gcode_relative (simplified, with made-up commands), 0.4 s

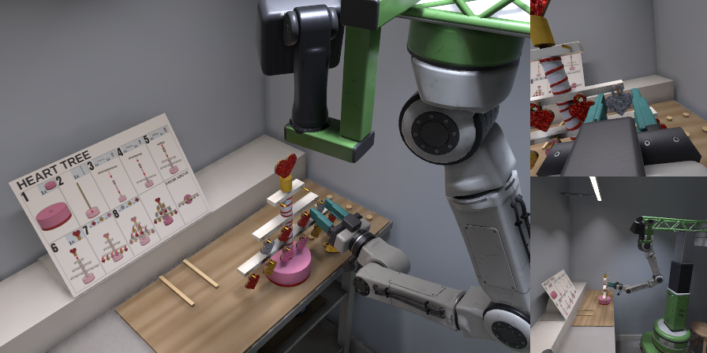R 641 -191 179, 95 -24 17, -25 -97 0, 43. Base. Camera 169 640 962, 50 -64 -58, -81 -59 -4

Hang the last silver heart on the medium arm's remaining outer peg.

G91 G1 X2.2 Y-0.1 Z-2.4 A0.0 B0.0 C0.0 S52.8
